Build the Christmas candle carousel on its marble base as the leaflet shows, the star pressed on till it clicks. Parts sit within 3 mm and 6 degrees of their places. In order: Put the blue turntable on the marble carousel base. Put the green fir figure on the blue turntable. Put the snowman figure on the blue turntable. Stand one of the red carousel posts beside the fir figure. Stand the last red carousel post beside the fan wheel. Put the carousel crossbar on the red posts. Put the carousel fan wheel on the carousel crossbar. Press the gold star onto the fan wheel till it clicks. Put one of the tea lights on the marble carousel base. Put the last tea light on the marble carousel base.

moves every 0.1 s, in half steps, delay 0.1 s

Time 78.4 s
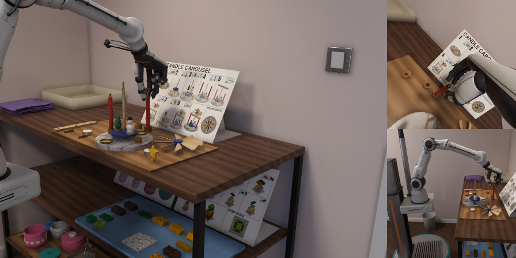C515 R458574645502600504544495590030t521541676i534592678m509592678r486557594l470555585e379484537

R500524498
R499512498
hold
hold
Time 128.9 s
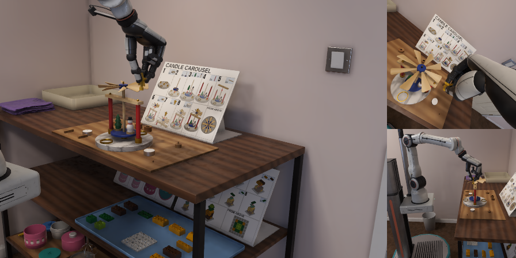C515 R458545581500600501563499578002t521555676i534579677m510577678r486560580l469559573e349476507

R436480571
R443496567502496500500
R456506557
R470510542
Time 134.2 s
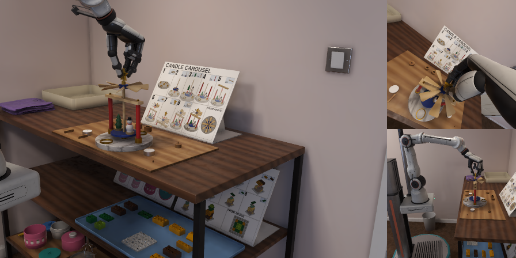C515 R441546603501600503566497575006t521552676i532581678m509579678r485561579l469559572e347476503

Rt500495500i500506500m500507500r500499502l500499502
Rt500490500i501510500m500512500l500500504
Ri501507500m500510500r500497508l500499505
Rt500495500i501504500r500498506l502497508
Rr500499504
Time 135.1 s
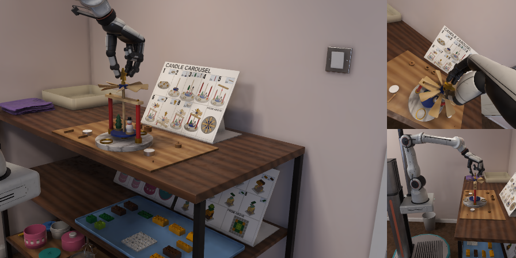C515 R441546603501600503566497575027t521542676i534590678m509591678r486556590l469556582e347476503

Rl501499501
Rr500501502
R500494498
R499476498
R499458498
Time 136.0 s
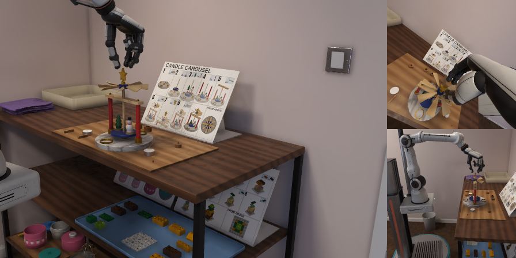C515 R441538603501600503566497575027t521542676i534590678m509591678r486557594l470555584e346476503

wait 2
Ri500501500
Rt500494502i500509503m499495497
Rt500476504i497527505m498479480
Rt500462503i493544502m498471455
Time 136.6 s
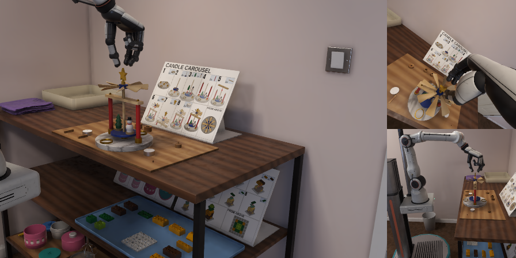C515 R441537603501600503566497575029t521541677i534593678m509590677r486557594l470555584e346476503

Rt500452497i489545496m500481443
Rt500464495i492530494m501492451
Ri494514496m501500475
Rm501499489
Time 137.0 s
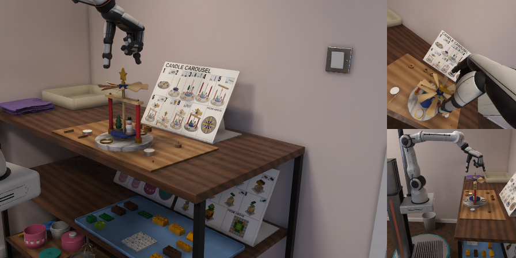C515 R441537603501600503566497575091t521491677i524644678m508562616r486557594l470555584e346476503

hold
Ri500501500
hold
hold
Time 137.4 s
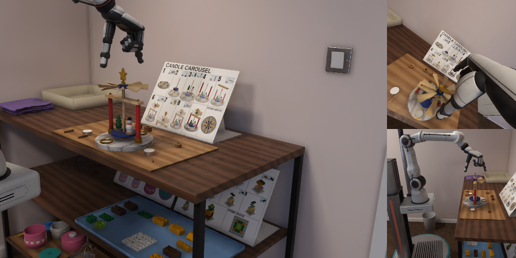C515 R441537603501600503566497575099t521484675i521648676m509562605r486557594l470555584e346476503

hold
R515508489t500507501i500497501
R534520479500498500500t500512501i500492502
R553530467501492502500t500515501i500489502
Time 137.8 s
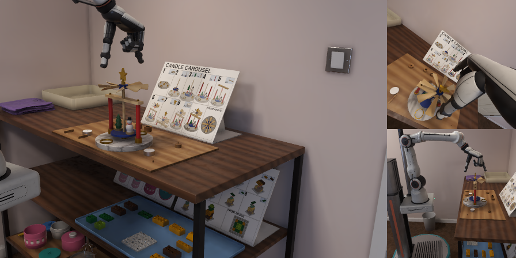C515 R442537602501600503566497575098t521486676i521648676m509562605r486557594l470555584e347476503

R568534456503488503500t500513500i500489501
R571544449503484505500t500513500i500489500
R566558448503482505500t500513500i500490500
R550572454505480505500t500515500i500489500
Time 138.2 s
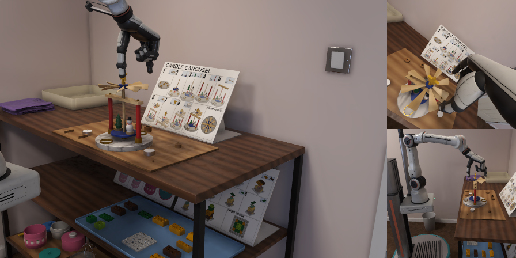C515 R455545594498600504559498581072t521504677i522633678m509562605r486557594l470555584e353476509

R538584460503478505500t500513500i500489500
R526594467503476505500t500510500i500490500
R521594472503474505500t500509500i500489500
R519596470503470505500t500508500i500489500
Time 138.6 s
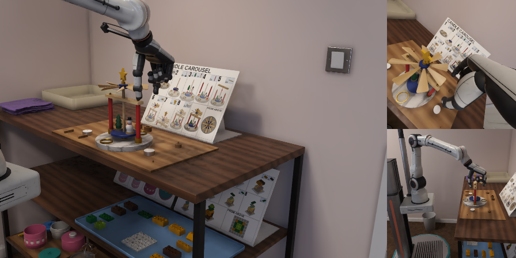C515 R464563586493600506545498590049t521520677i522619678m509562605r486557594l470555584e365477514

R517594469503470507500t500507500i500489500
R514592468503470507500t500501500i500495500
R510588467501470506500t500502500i500494500
R505578468501474506500i500495499
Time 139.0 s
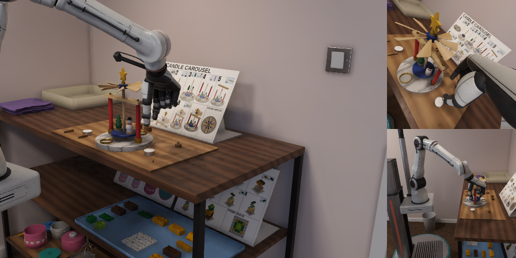C515 R468584579487599505523498597035t521528677i522607678m509561605r486557594l470555584e383481518

R502564472501480504500t501511498i501487498m500500497r500501497l500501498
R499546479500488502500t500502500i500497500m500501500r499500500l500501500
R495530485498494501500t500499500i499502500l500500501
R496514493m500500502
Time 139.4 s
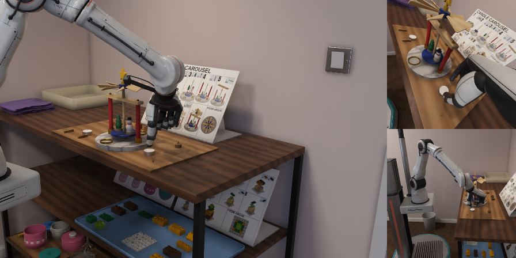C515 R469599573482598503507498600024t522534676i522598677m509562603r486557592l470556583e395487519

hold
hold
hold
hold
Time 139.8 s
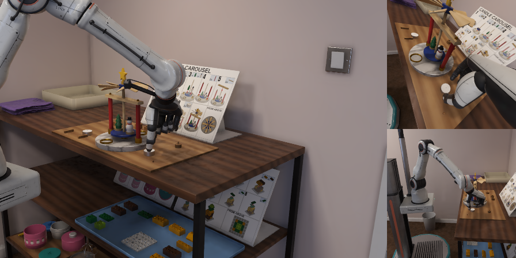C515 R468601572482598502506499600031t521530676i521603678m509562605r485557594l470555585e396487519

hold
R496498499
hold
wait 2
R496512499
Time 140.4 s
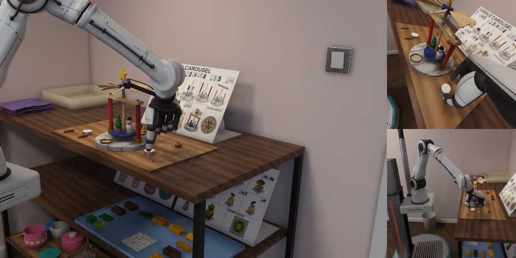C515 R468601572482598502506499600031t521530676i521603678m509562605r485557594l470555585e396487519

R494526499500498498500
R494528501
R494520501
R496510499
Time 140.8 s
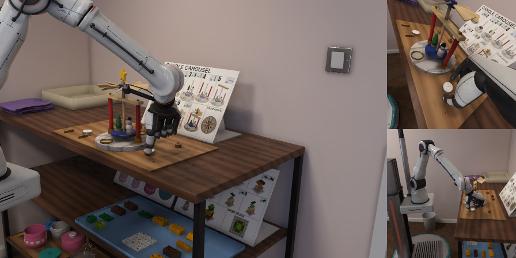C515 R468605572483598502505499600031t521530676i521603678m509562605r485557594l470555585e397488519

hold
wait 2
Rt500505500i500497500
hold
Rt500505500i500497500
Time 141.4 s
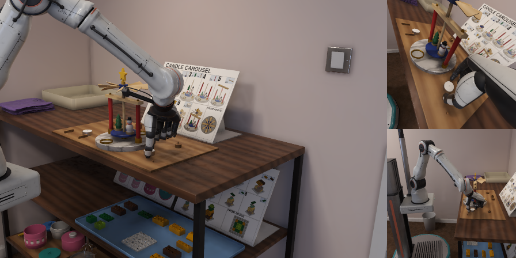C515 R467607572483598502505499600030t521531676i521603678m509562605r485557594l470555585e398488519

Rt500504500i500497500
Ri500497500
Rt500503500i500497500
Rt500503500i500497500
Rt500503500i500497500
